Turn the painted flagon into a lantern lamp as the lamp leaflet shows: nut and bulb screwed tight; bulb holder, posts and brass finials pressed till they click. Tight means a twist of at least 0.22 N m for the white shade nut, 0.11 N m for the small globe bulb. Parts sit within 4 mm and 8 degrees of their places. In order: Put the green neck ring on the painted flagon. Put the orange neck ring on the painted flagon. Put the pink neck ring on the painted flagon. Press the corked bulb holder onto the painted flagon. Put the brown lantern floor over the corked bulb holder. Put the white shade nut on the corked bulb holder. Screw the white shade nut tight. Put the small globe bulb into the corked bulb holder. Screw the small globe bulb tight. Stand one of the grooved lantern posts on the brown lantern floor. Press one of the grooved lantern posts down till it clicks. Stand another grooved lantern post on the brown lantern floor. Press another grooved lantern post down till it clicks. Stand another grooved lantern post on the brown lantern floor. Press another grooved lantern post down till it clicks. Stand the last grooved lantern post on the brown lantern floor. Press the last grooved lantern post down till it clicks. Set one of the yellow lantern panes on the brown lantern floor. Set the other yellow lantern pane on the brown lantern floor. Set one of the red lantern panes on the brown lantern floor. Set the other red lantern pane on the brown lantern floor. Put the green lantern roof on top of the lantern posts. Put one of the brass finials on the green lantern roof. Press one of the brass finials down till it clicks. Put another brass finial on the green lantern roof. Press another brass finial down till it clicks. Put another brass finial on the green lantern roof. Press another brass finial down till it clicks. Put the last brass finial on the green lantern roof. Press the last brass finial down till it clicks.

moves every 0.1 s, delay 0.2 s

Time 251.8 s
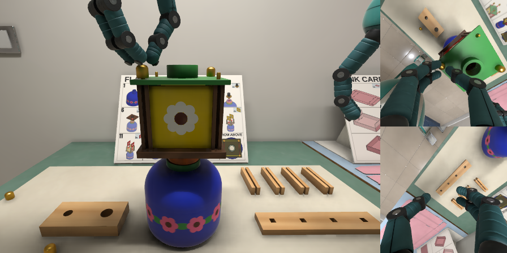C517 R563512307500600498428501569050t500466646i512532647m488533647e622443262 L487493312500600500571500570005t500511646i512489647m488489647e417444288 E500517

L500503499t500497499i500502499m500503499
L500505500500500499500t500492496i500506497m500506497
L500507501t500485492i500512494m500511494
L500508501t500481490i500515494m500514494
L501510501t500484492i500513495m500513495
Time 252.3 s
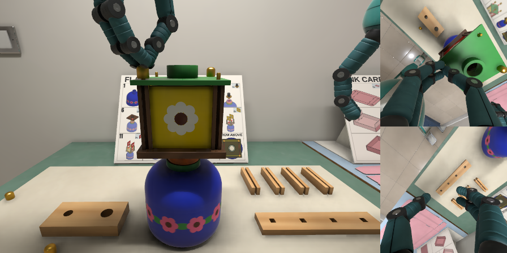C517 R563512307500600498428501569050t500466646i512532647m488533647e622443262 L487494311500600500571500570000t500505645i512494646m488495646e417444288 E500517

L501512500t500488494i500510496m500508497
Lt500493497i500507498m500503499
hold
Li500506498m500504499
Lt500492497i500507498
L500507500m500505498
L500494500t500498498i500502499m500500499
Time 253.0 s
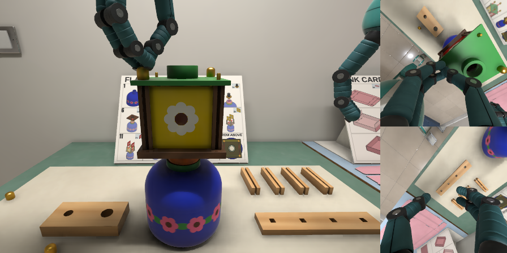C517 R563512307500600498428501569050t500466646i512532647m488533647e621443262 L487495312501600500571499570000t500503644i512495645m488498645e416445288 E500517

L498481500t500508500i500493500m500491501
L493479499t500515501i500487500m500486501
L484489497500501500500t500515502i500487501m500486502
L470504495500504500500
L458516494500506500500
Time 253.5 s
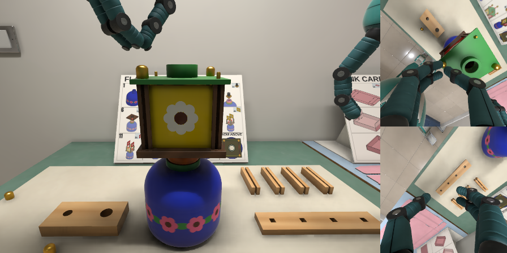C517 R563512307500600499428501569050t500466646i512532647m488533647e621443262 L485489311500600500571500570006t500512645i512488646m488489646e416442287 E500517

L454528493499508500500e458513481
L456537493499509500500
L461544493500510501500
L467549495500511501500
L473553496500511500500
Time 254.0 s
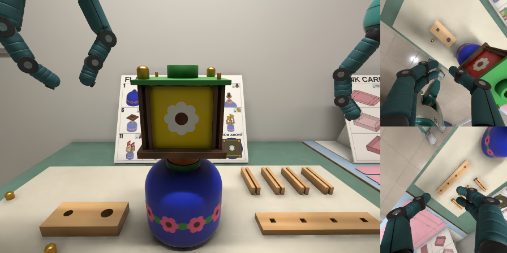C517 R563512307500600498428501569050t500466646i512533647m488533647e622443262 L463502308500600499580500560020t500519646i512482646m488482647e397448279 E500517

L478555496500510500500
L483556497500510500500e488522493
L487558497500510500500e494522497
L491557498500509500500
L494553498500507500500
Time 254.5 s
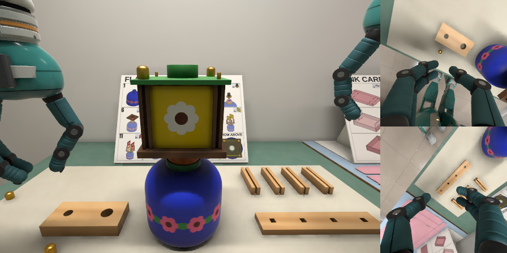C517 R563512307500600498428501569050t500466646i512533647m488533647e622443262 L450531306500600499590501543020t500519646i512482646m488482647e386461272 E500517

L497543499500505500500
L499530500501503500500
L500516500
hold
hold
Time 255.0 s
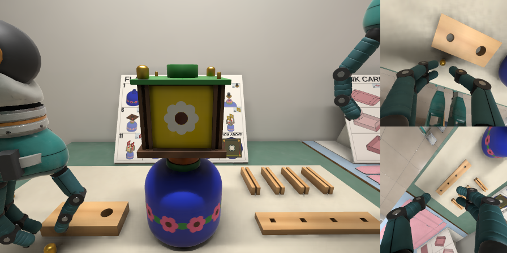C517 R563512307500600498428501569050t500466646i512533647m488533647e622443262 L448554305499600499594501533020t500519646i512482646m488482647e386473273 E500517

hold
hold
L500510500
L501519501500500499500
L500520500
L500514500
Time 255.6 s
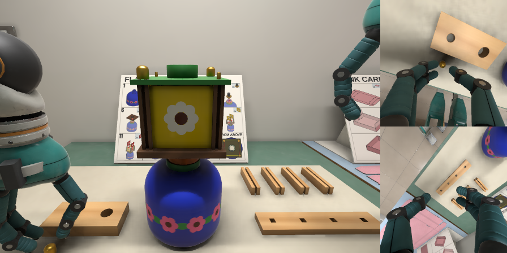C517 R563512307500600498428501569050t500466646i512533647m488533647e622443262 L448557305499600500594501534020t500519646i512482646m488482647e386474273 E500517

L500507500
hold
hold
L500499500t500495500i500505500m500505500
L500498501
L500498501t500494500i500505500m500506500
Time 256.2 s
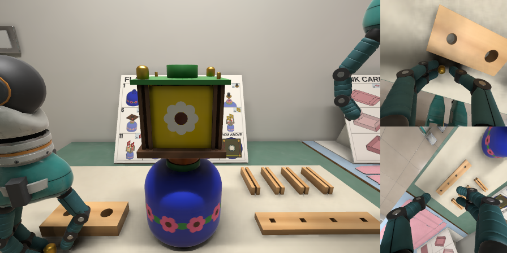C517 R563512307500600498428501569050t500466646i512533647m488533647e622443262 L448562306500600500594500533020t500519646i512482646m488482647e386478273 E500517

Lt500494500i500505500m500506500
Lt500495500i500505500m500506500
Lt500499500i500505500m500503500
Li500505500m500501499
Lt500495498i500502499m500505498
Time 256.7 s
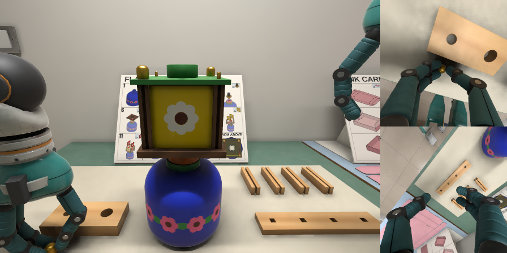C517 R563512307500600498428501569050t500466646i512533647m488533647e622443262 L448562306500600500594500533007t500512646i512489647m488488647e386478273 E500517

Lt500490496i500503498m500507497
L500499500
L500490500i500504498
L501478501500499500500t500493497
L502464502500497500500m500507497e499478500
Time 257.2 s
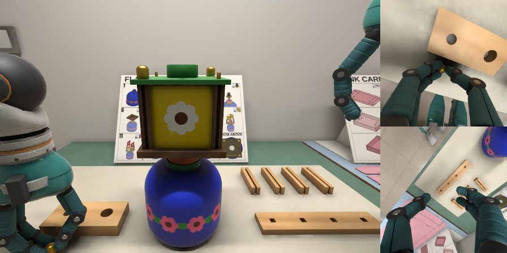C517 R563512307500600498428501569050t500466646i512533647m488533647e622443262 L448561306500600500594500533004t500511646i512490647m488489647e386477273 E500517

L504452503500495500500
L507444506500494500500
L511443507499493500500t500492497i500505498m500508497
L515444510499491501500t500491496i500506498m500509497
L519445513500491501500
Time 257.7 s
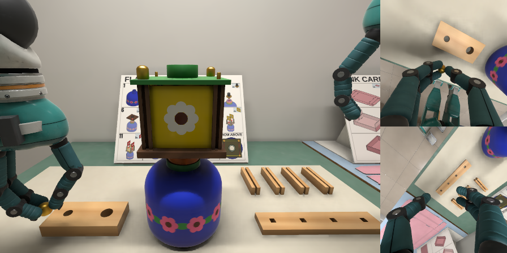C517 R563512307500600498428501569050t500466646i512533647m488533647e622443262 L450540307500600500592500540004t500511645i512490646m488489647e386466273 E500517

L523447516500491500500
L527449519500490500500t500491496e527477517
L531454522500490500500e534477519
L536458524500491500500
L540464526500492500500
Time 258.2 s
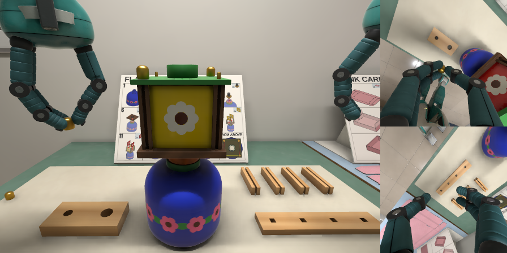C517 R563512307500600498428501569050t500466646i512533647m488533647e622443262 L461511314500600500584500555003t500510645i512491646m488489647e395454279 E500517

L542470528500492501500
L539480526500492501500
L533489522501494500500
L521498514501496500500
L510504507
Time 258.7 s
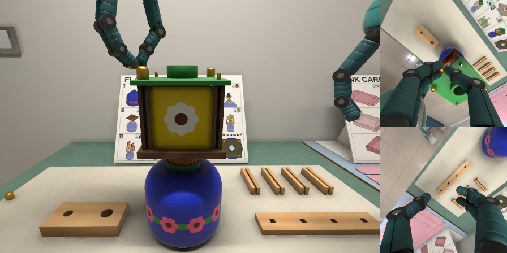C517 R563512307500600498428501569050t500466646i512533647m488533647e621443262 L482493328500600499574501567003t500510645i512491646m488489647e420446290 E500517

hold
L500502501501500499500
hold
hold
L500500500
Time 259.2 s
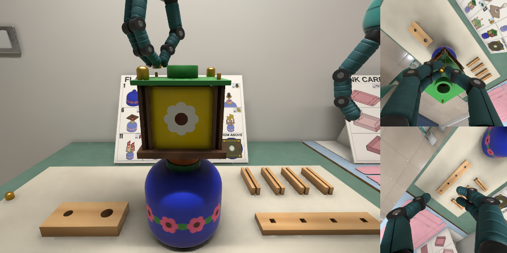C517 R563512307500600498428501569050t500466646i512533647m488533647e621443262 L488493332500600500571500570003t500510645i512491646m488489647e427447292 E500517

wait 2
L499500504
L497500507
L497501506
L499502504m500510496
L500504502
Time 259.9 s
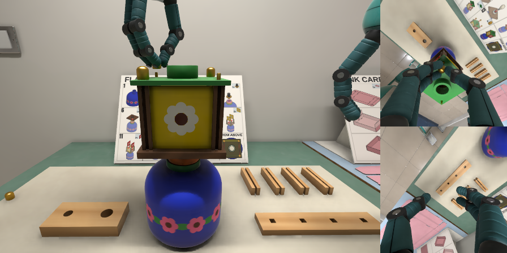C517 R563512307500600498428501569050t500466646i512533647m488533647e621443262 L487493334500600500571500570003t500510645i512491646m488489647e427447292 E500517

L500507500
L500507500
L500504500
hold
hold
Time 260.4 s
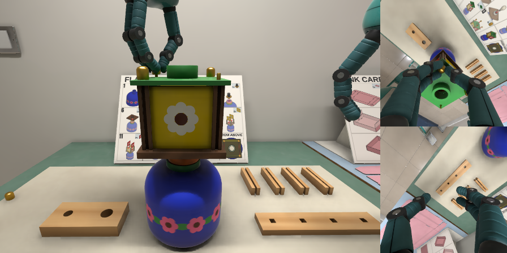C517 R563512307500600498428501569050t500466646i512533647m488533647e621443262 L487496335500600500571500570003t500510645i512491646m488489647e427448292 E500517

hold
Lt500496498i500503499m500505498
L500499500t500499500i500501500m500501500
Lt500502500i500498500m500498500
L500499500t500503500i500497500m500497500
L500497500t500503500i500496500m500496500
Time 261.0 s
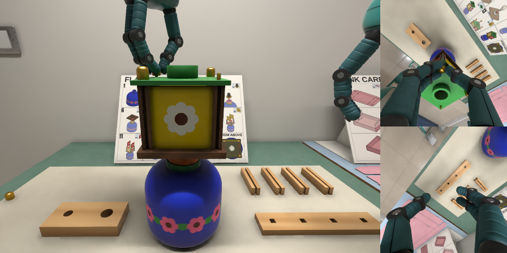C517 R563512307500600498428501569050t500466646i512533647m488533647e621443262 L487496335500600500571500570005t500511646i512491647m488488647e427448292 E500517

L500494500
L500492500i500497500m500498500
L500493500t500501500m500500499
L501496500
hold
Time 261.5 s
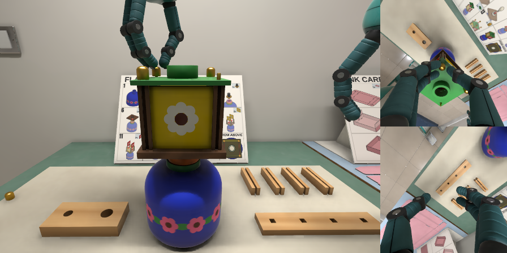C517 R563512307500600498428501569050t500466646i512533647m488533647e621443262 L487493335500600500571500570012t500514646i512486647m488484647e427447292 E500517

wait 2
Lt500494500i500505500m500505500
L499501501500500501500
Lt500494500m500505500
L500502500t500494500i500505500m500505500
L500504500i500505500m500505500
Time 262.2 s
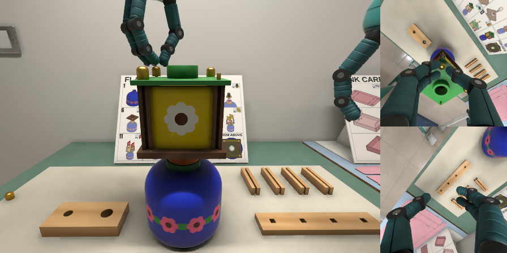C517 R563512307500600498428501569050t500466646i512533647m488533647e622443262 L487493335500600500571500570006t500511646i512488647m488488647e428447292 E500517

L500506500i500505500m500505500
L500506500t500497499i500501499m500502499
L500507500t500494497i500503498m500504498
L500509500t500493496m500505497
L500510500i500505498m500506497
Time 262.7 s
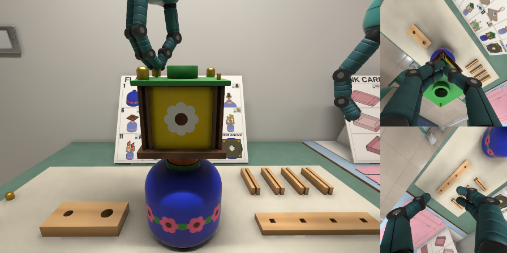C517 R563512307500600498428501569050t500466646i512533647m488533647e621443262 L487494335499600500571500570000t500506646i512494647m488492647e428448292 E500517

L499510500499500500500t500493497i500506498m500507497
Lt500493497m500508497
Lt500492496i500507497
Lt500491496i500508497m500509497
L500506500
